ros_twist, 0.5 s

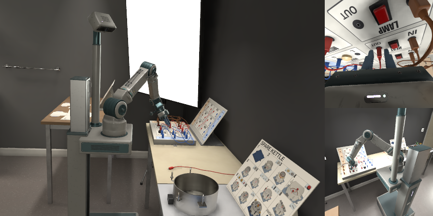R 456 431 66, 54 -18 -82, 32 95 1, 27. Base. Camera 170 -1601 683, 11 97 -23, 99 -9 7

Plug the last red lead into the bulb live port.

twist: {linear: {x: -0.037, y: -0.016, z: 0.149}, angular: {x: 0.03, y: 0.09, z: 0.05}}
gripper: {position: 0.039}
cmd_vel: {linear: {x: 0.000, y: 0.000}, angular: {z: 0.000}}
